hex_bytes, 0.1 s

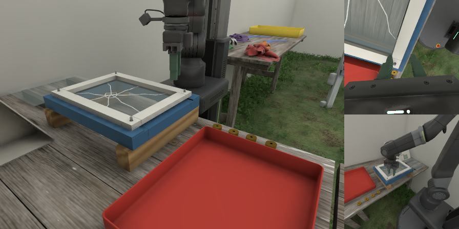R 11 187 618, 1 100 -1, 20 1 98, 38. Base. Camera 336, 0 46 89, 100 -1 0

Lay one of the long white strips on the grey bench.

9678577FE80580196EA75800800800
